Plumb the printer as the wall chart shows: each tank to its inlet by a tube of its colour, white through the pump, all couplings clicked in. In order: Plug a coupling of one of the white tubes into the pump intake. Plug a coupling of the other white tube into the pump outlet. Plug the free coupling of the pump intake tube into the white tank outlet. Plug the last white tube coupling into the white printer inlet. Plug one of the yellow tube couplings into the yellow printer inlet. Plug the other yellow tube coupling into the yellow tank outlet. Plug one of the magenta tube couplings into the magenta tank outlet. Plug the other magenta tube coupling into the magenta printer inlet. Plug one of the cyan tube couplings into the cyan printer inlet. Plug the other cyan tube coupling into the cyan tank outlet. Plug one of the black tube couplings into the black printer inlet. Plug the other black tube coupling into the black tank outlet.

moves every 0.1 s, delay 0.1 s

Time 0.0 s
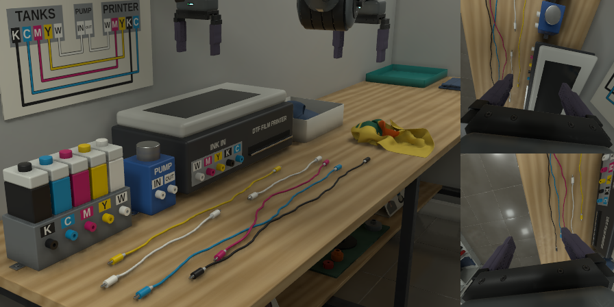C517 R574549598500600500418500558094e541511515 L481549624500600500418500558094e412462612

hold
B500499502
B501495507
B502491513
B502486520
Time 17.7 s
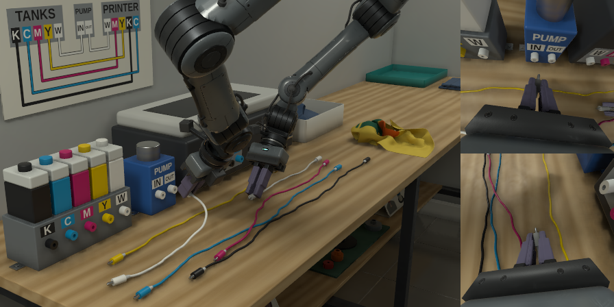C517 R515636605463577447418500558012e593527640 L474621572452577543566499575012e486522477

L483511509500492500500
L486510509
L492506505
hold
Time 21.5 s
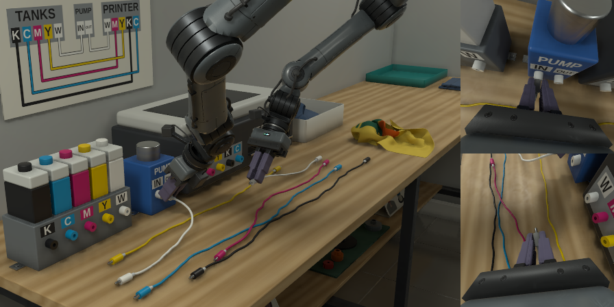C517 R515623607460577450421500562012e602521649 L463624579448577537558500581029e489526486

R485496487500517500500 L504477486500496500500
R485499489500517501500 L504477479500490500500
R485499490500517501500 L500486476500486500500
R486499489500517500500 L496498473500483500500
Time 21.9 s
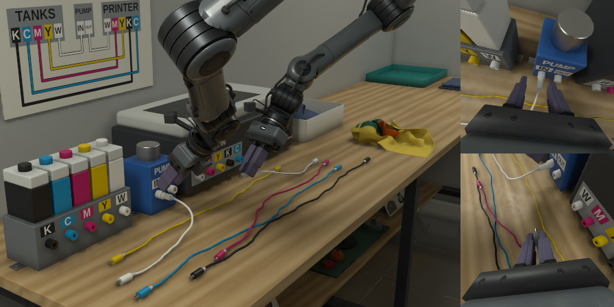C517 R509621602449577461440500580012e605526647 L465614572444577532550500587042e487524478

R485500489500517500500 L493502471500482500500
R485500489500518500500 L494503471500482500500
R486500489500518500500 L494503471499481500500
R486500489500517501500 L494502471499481500500
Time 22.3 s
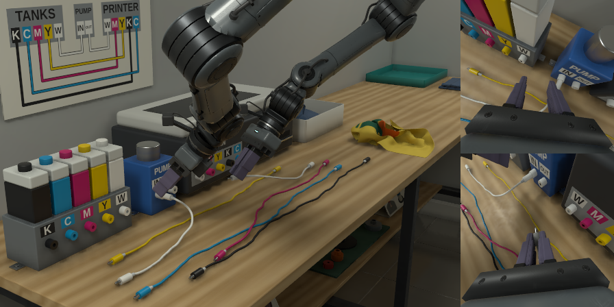C517 R503621598441577474460500592012e604530642 L462615561438577518527499596042e489526474

R485499490501517501500 L494502471500482500500
R486499489501517500500 L495503471500482501500
R486500489500517500500 L495503471500482501500
R487500490500517500500 L496502472500482500500
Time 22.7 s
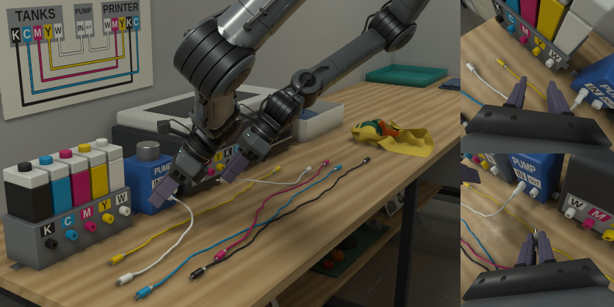C517 R496621593436577491486500599012e602536635 L460616547436577499499500600042e494530469

R487500489500517500500 L495502471500481500500
R487500490501517500500 L495503471500482500500
R487499490501517500500 L496502471499482500500
R487499489500517500500 L496502471499482500500
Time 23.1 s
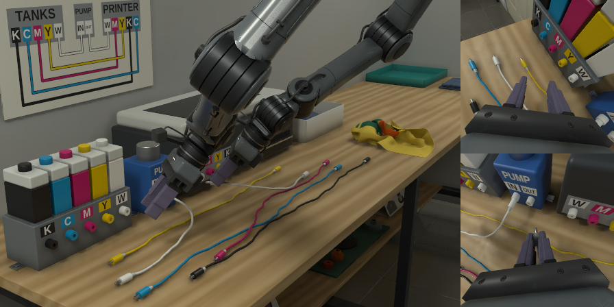C517 R490621589436577508512500599012e597541625 L457617535439577482471500596042e500534464

R487500489500517500500 L497503472500482500500
R488500489500517500500 L497503472500482500500
R488500489501517500500 L496506472500482500500
R487500491501517500500 L496510472500482501500
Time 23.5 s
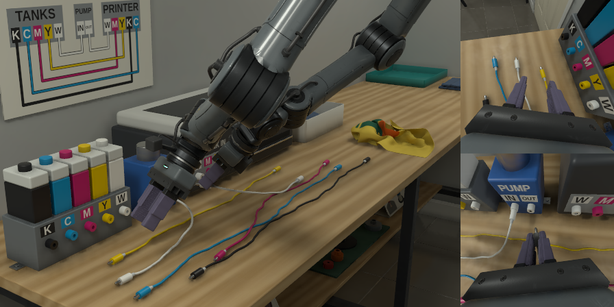C517 R485621584441577524538500593012e589543613 L456618522447577465445500584042e506538462

R483504496500514500500 L497514474499483501500
R479510503500510500500 L498516477500485500500
R482511507500506500500 L499514483500488500500
R487508506 L499509488500492500500
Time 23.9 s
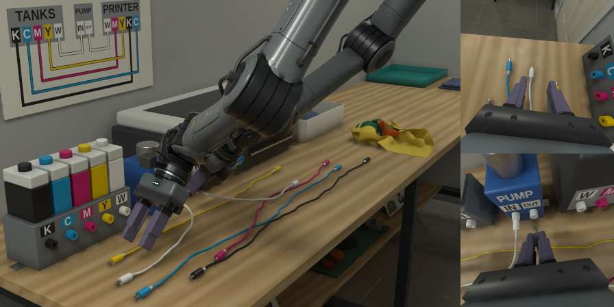C517 R476624583448577537558500582012e577541596 L454625509458577451424500565042e512542463

R494505505 L500504495
L500501499500499500500
R500500500
hold
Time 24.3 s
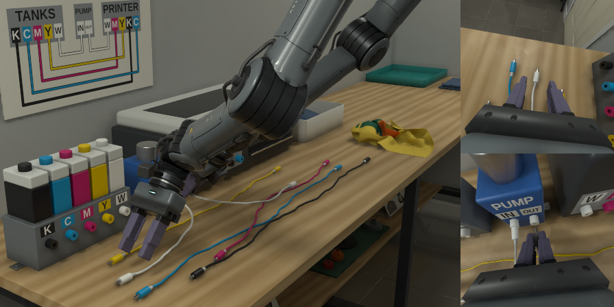C517 R474625584448577537558500581012e575540594 L454627507461577449420500561042e512543464

hold
hold
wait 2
R497499502 L497505495500501500484
R494499503 L494510491
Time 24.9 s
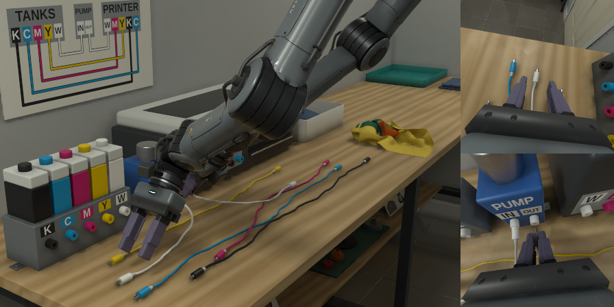C517 R473625585448577537558500581012e575540594 L454628506461577449421500561042e512542464

R493499503 L492514487
R495499503 L492516487500501500500
R495499504 L495514492
R493498505 L497510496
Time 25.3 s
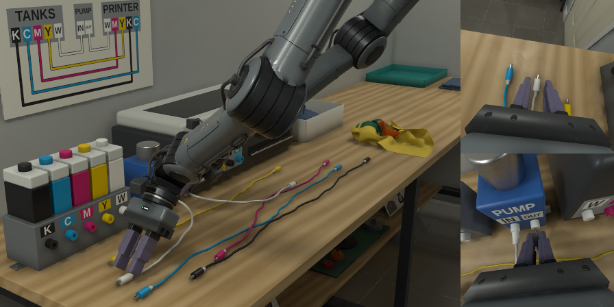C517 R471625586449577537558499581012e574539593 L451634501460576449422500562026e512542464

R492497505 L498505499
R491496506 L498502501500500500474
R490496507 L498501501
R488495508
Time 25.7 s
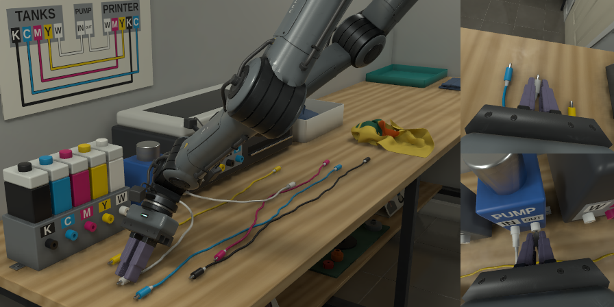C517 R470625587449578537558499582012e572538593 L451636501460577449421501562013e512543465

R486494509501500503500
R487494509
R487494509
R488494508
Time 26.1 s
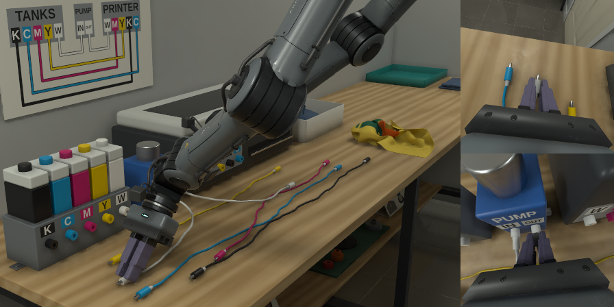C517 R469625587450579536558499582012e571537592 L451636501460577449422500562013e511542465

R492496506 L497500501500500500500
R496498503
R500499500
R502500498
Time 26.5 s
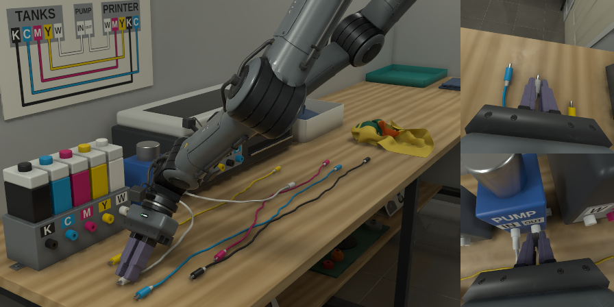C517 R469625587448577537558500582012e571537592 L450636501460577449422500562013e512543465

R503500498
hold
hold
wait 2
L502500499
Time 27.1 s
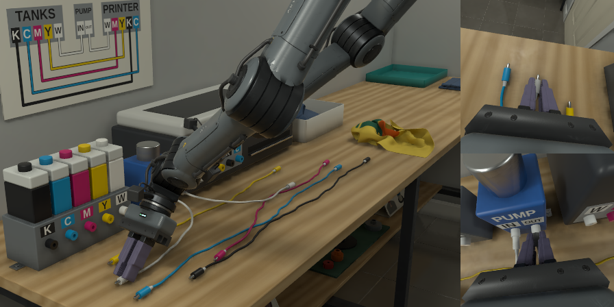C517 R469625587447576537558500582012e572538593 L450636501460577449422500562013e512543466

hold
hold
hold
R502500499 L502493501
R500500499500500499530 L504485503
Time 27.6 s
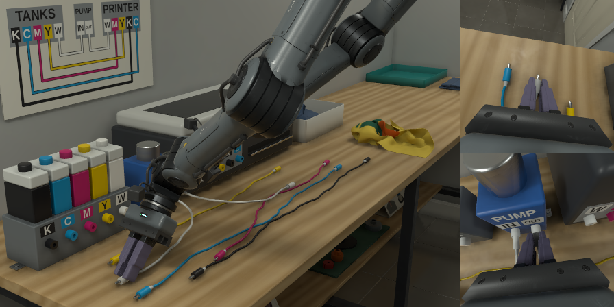C517 R469625587447576537558500582012e572538593 L450636501460577449422500562013e512543465

R500500500 L504477505500501500500
R500498499 L504471508500502500500
R503491498 L503474512500507500500
R506481497500501501500e512507514 L503482516500512500500
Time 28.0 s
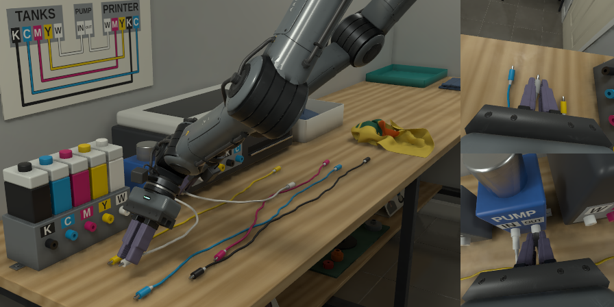C517 R469625587448577537558500582016e573538594 L452624504458577451424500565013e512540459

R514476500501505500500e516508517 L502491516500515500500
R520476504500510500500 L501497515500516500500
R523486509500515500500 L499499515500515500500
R524498514500518500500 L500500516500515500500
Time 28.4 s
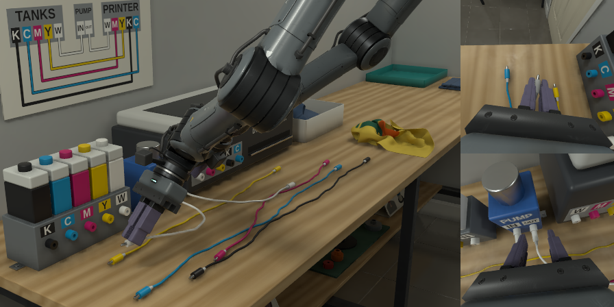C517 R475615587450577541564500577042e578541600 L453621510449576460438500579013e508537456

R524503515500519500500 L500500515500516500500
R524503516501519500500 L500499515500516500500
R524502516501519500500 L501500516500515499500
R524502516500519499500 L501500516500515499500
